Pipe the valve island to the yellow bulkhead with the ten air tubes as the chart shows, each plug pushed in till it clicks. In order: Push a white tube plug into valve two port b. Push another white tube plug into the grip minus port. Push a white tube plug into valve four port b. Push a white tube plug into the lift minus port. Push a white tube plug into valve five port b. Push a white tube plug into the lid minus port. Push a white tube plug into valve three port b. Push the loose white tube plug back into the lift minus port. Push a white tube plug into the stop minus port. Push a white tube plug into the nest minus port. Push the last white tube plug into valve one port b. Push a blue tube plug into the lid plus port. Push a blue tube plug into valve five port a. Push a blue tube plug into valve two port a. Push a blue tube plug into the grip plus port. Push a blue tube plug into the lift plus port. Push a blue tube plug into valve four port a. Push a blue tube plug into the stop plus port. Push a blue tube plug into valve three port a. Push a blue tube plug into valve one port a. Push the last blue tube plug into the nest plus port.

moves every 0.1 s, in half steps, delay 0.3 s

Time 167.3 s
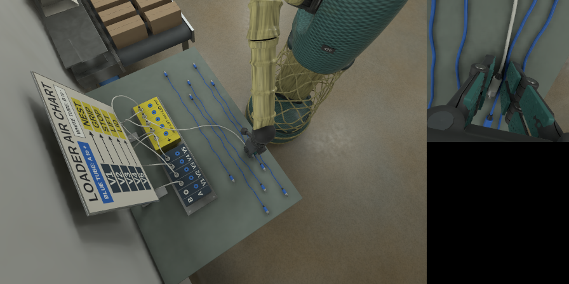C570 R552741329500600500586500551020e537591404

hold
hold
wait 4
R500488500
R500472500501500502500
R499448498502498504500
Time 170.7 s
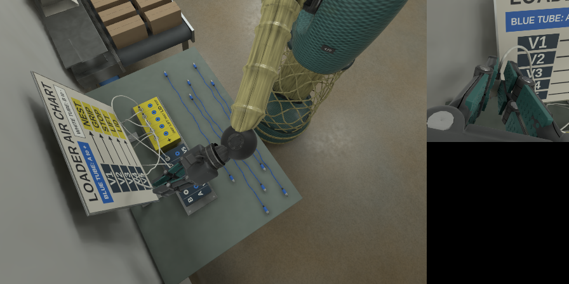C570 R468643271418539458468529590012e554582402

R539618520505492526500e535534459
R546616526506494524500e529538462
R548616532505498522500e529540462
R555608538503500523500e526540465
R576584546502500521500e511520485
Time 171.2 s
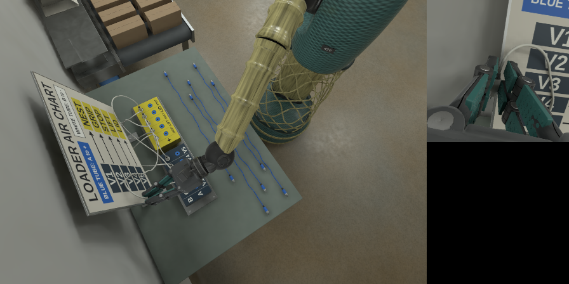C570 R462666268416519449451514586012e558594390

R588564554501500517500e493506499
R577570550498502512500e487520495
R555592538499502509500
R523602514
R497594499
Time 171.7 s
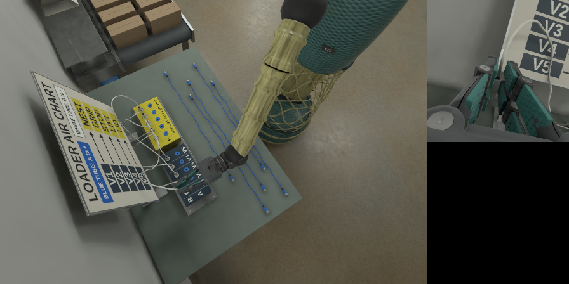C570 R480691280415503448448501585012e562601384

R481568491e484562478
R475542487e487546486
R477520486e488530492
R483508490
hold
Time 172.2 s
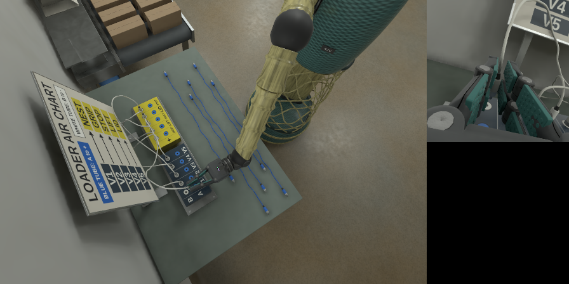C570 R485715283414500449449500586012e559617378

hold
R500498500
hold
R500500500
hold
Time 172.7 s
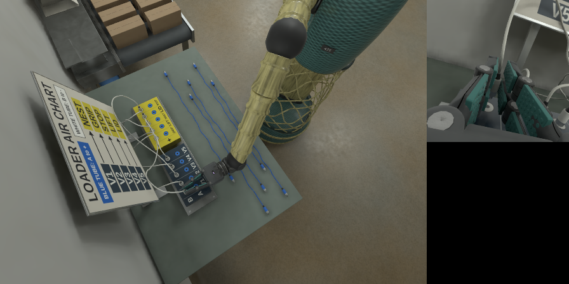C570 R482718281414500449449500586012e557621377

R504500500
R504504500
R504508500
R503510501
R503512501
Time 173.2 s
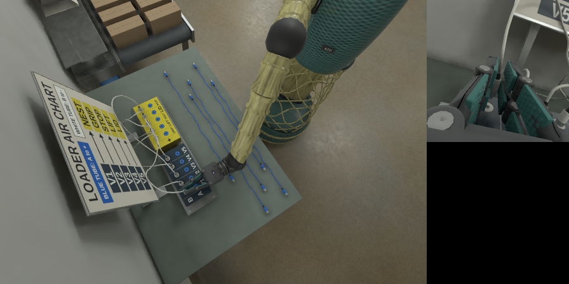C570 R482718281414500449449500586012e557621377

R501512502
R500512500
R500514500
R502520499
R502526499
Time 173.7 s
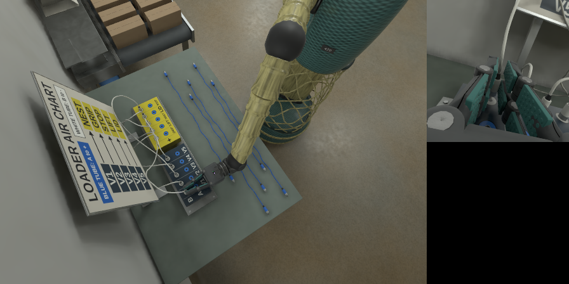C570 R482721281414500449449500586012e557623376

R500528500
hold
R500512500
R502500499
R502496499
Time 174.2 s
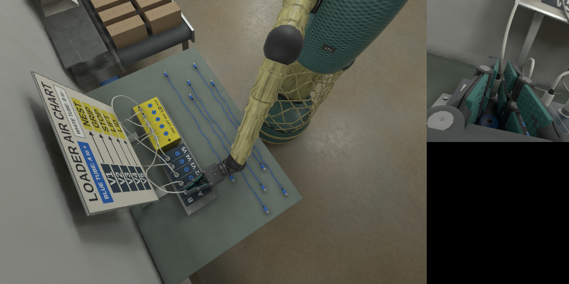C570 R482724281414498449449500586012e556627375

R502498499e506494500
R502500499
hold
hold
R502500499499500498510
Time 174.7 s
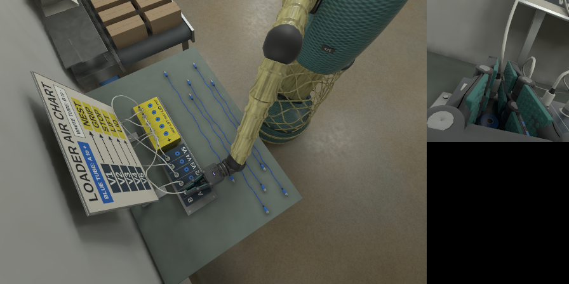C570 R482724281414500449449500586012e556626375

R502500499499500498509
hold
hold
R504498505
R515494509
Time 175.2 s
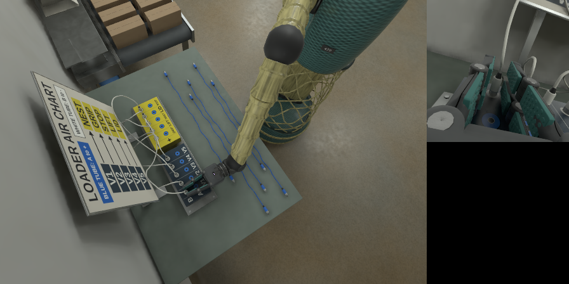C570 R482724281414500449449500586021e557626375

R529484518e499474509
R544470527e487458521
R552448535e496438526
R555420533e519414529
R546406541506498500513e523396540
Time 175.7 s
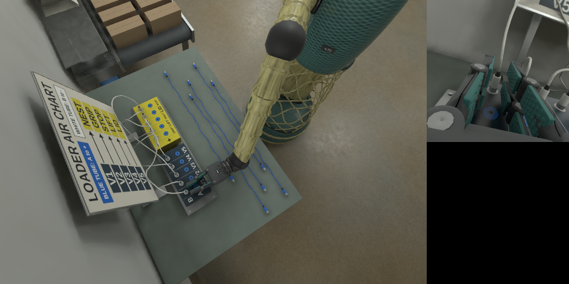C570 R487722284414500449449500586021e557623376

R527406558516492497500e515380561
R499426581525488492500e497378580
R474460604532484489500e477392590
R461490614538482488500e462408594
R456506616542480487500e454424596
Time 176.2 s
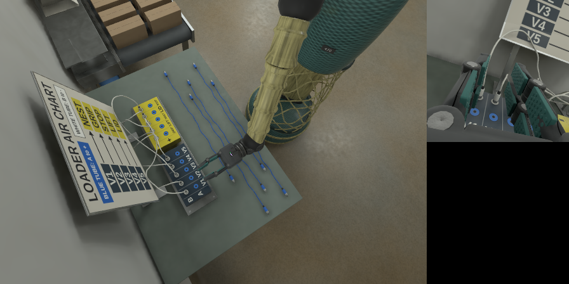C570 R498701297417506445445494583034e559598387

R452512618544478486500e451432601
R452514618544476486500e454440602
R452514618544476486500e455446604
R453514620544476486500e456452607
R455514619544474486500e460460606
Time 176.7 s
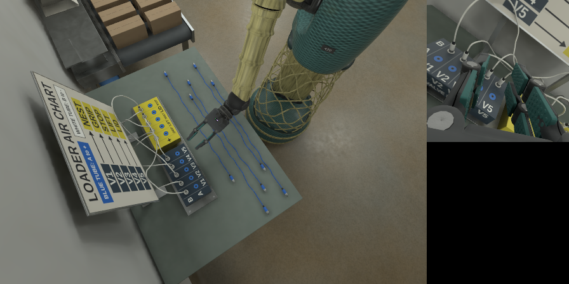C570 R488700328431537438429474565034e549574413

R454514617542472487500e463468602
R454512617542472487500e463476598
R453512620542472487500
R453512620540472487500
R455512619540472487500
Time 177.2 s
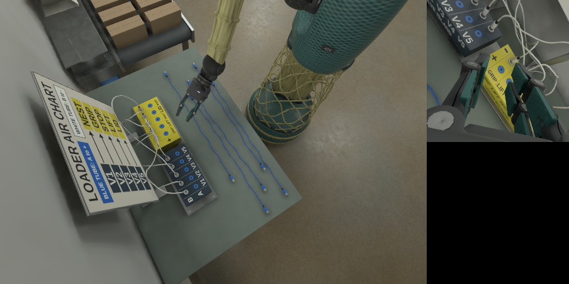C570 R475704360452568444412464532034e537562441

R454512617540472487500
R454510617538470488500
R455510619538470486500e466512564
R452510618536472487500e468516557
R452516618534472488500
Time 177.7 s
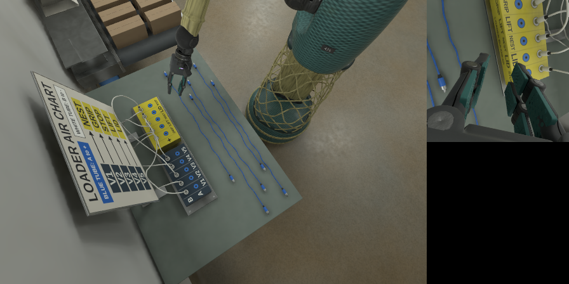C570 R463707392474589463405470493034e528560466

R454520617534472488500
R459534604529476488500
R468554579524480490500e456540503
R480566550518484492500
R491564521513488495500
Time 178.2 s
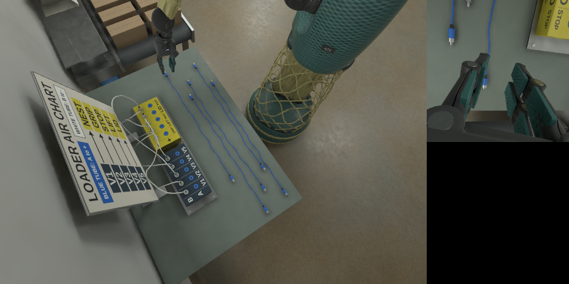C570 R451712424493599488409488460034e518564482

R500550504507492497500
R503530501
R503512501502500499500
R500504500
hold
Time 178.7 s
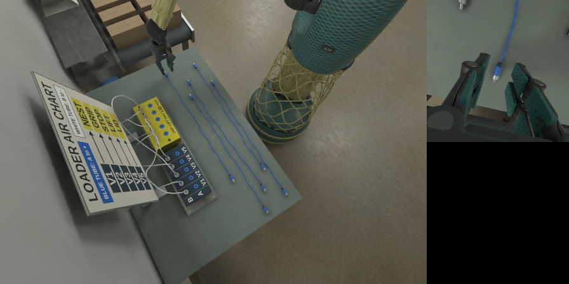C570 R447728433500600499414500449034e508575479

hold
hold
hold
hold
R502498499
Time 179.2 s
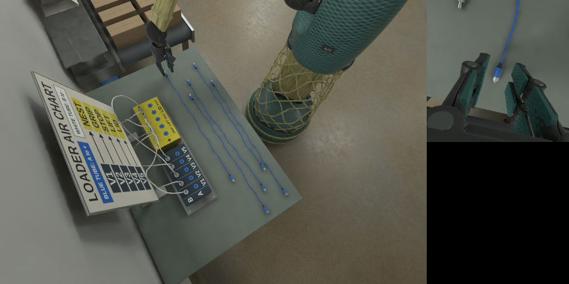C570 R447729433500600500414500449034e507576478

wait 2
R503498501
hold
R502500499501500502490
R499508498
R497520499
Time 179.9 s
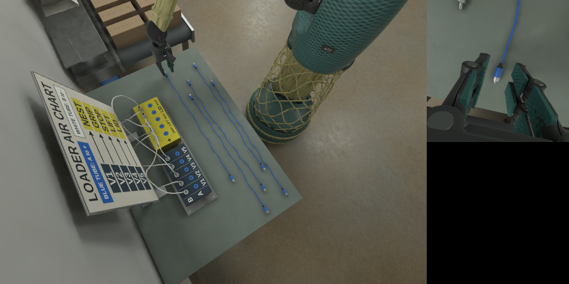C570 R448729434500600500414500449034e507576478

R496536500500502500500e479524496
R496546500
R497542499500502500500
R499530498
R501518497
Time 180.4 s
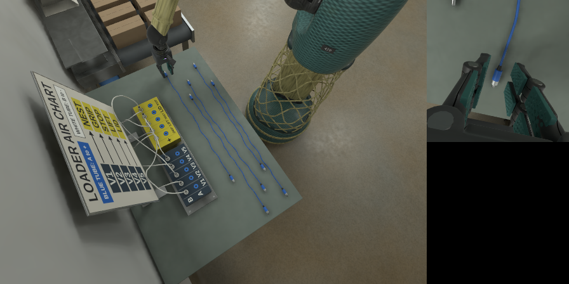C570 R447735433500600500414500450026e505579476

R502512499
hold
hold
R502498499500500500476
hold
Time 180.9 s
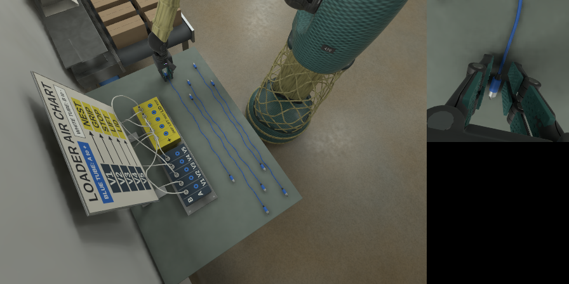C570 R446742433500600501413500450024e501584473

hold
hold
hold
hold
R501486502
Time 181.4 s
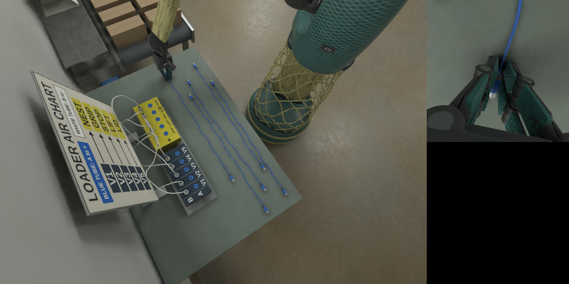C570 R446742433500600501413500450012e501584473

R501472502498502501500
R501454497493506505500
R502442495489512509500
R502434488482522514500e539452536
R499432481474530520500
R496436471468534522500
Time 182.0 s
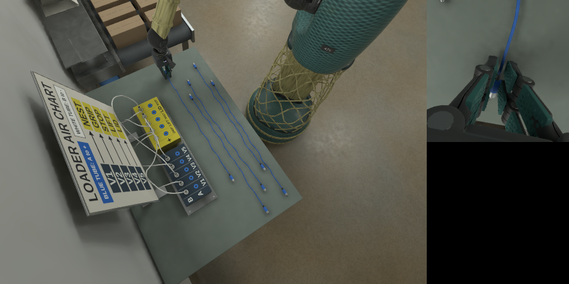C570 R446737433498600498412498452012e503580475

R497442462464536522500
R496448454462536523500
R495456448459536522500
R496466443458534520500
R497472441456532519500
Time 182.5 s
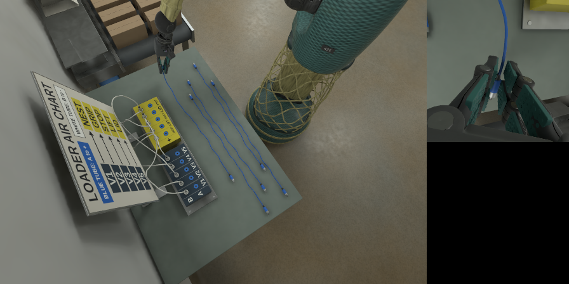C570 R445719426477594476405473482012e515567483

R496476439454530519500e481514512
R495478437453530518500
R495480437451528517500
R495480437451526517500
R496482439451526517500e439564521
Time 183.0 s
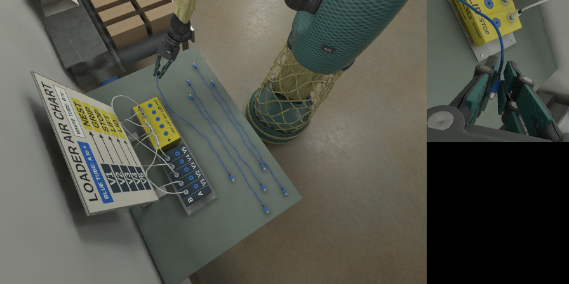C570 R444710411450574454413458527012e517566485

R497482436448524515500e433576515
R497484432446522516500
R496488434448520515500
R496500439453516513500
R497512442458514513500e435614484
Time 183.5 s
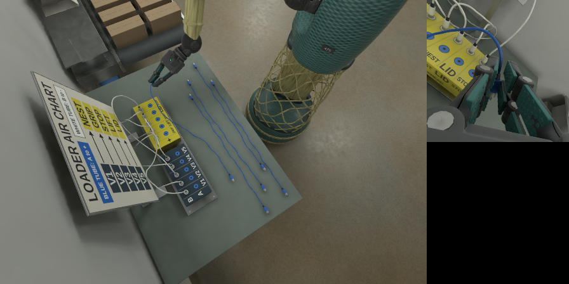C570 R442704394428541444431469565012e503579489

R499524451463512511500
R497542462470508511500
R496554471477504507500
R499556481e475570472
R499546492498500501500e484550483
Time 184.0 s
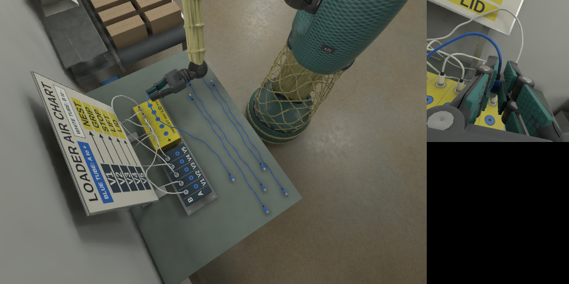C570 R441705378416508447447493584012e486607485

R500532500
R502518499
R502506499
hold
hold
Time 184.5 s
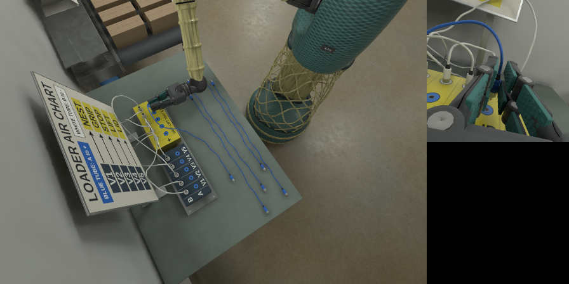C570 R440717374414500449449500586012e480623477

hold
hold
hold
R502498499
hold
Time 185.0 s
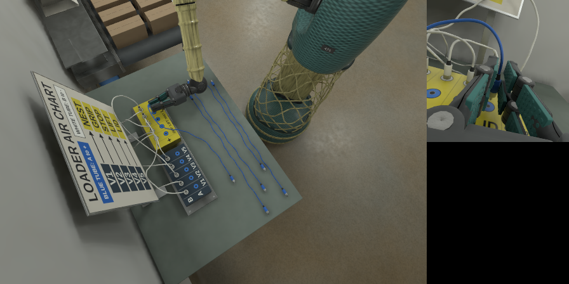C570 R440718374414500449449500586012e480623477

hold
hold
hold
hold
hold
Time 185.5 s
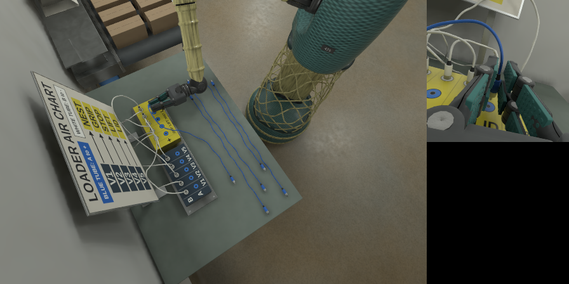C570 R440718374414500449449500586012e480623477

hold
hold
hold
hold
hold
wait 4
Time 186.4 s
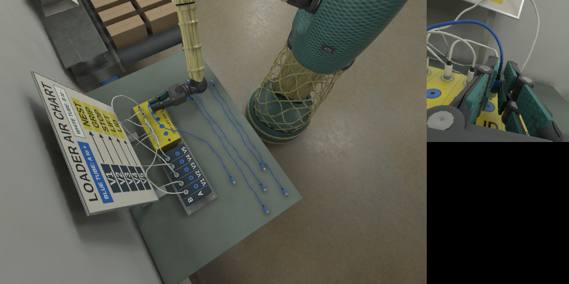C570 R440718374414500449449500586012e480623477

hold
hold
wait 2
R500506500
R500514500
R502516499
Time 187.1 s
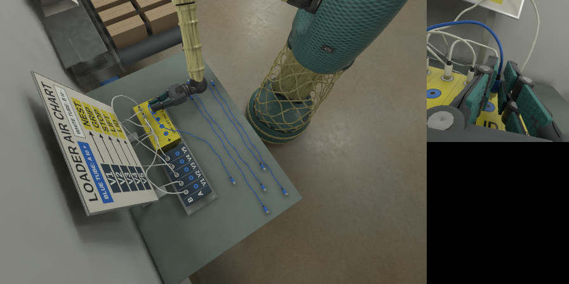C570 R440718374414500449449500586012e480623477

R503512501
R503512501
R503516501
R500524500
R500526500
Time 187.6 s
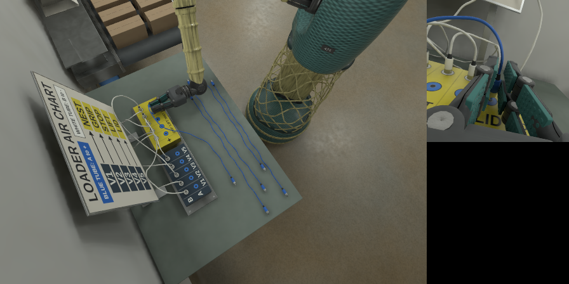C570 R440722374414500449449500586012e480625475

R500524500
hold
R500506500
R500496500
hold
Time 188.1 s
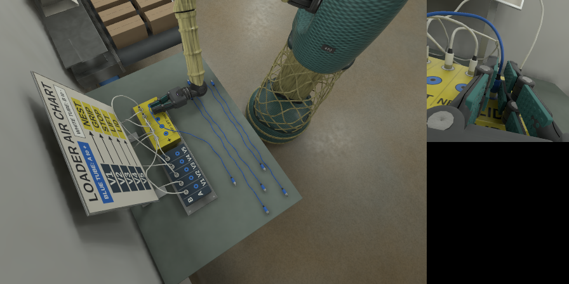C570 R440724374414498449449500586012e479628473

R502500499
Re502498490
R502500499
hold
hold
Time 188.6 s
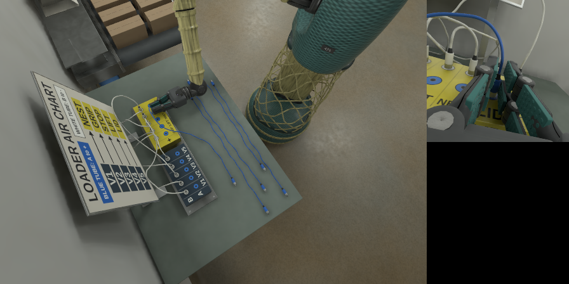C570 R440724374414500449449500586012e479627474

hold
hold
hold
hold
hold
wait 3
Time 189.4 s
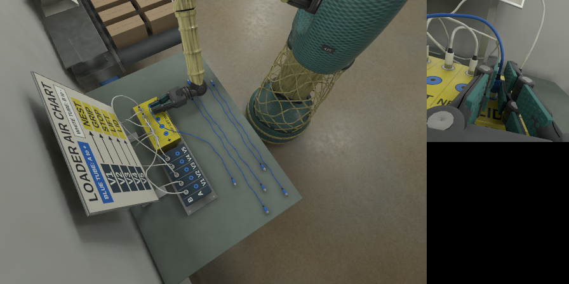C570 R440724374414500449449500586012e479627473

hold
hold
hold
hold
hold
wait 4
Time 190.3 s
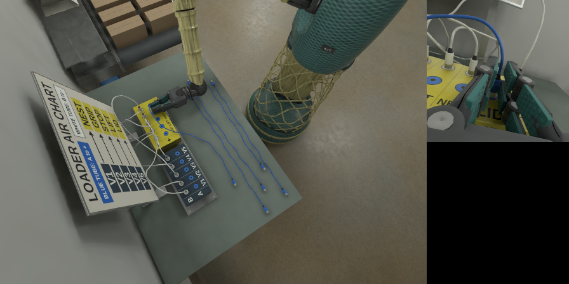C570 R440724374414500449449500586012e479627473

hold
hold
hold
hold
hold
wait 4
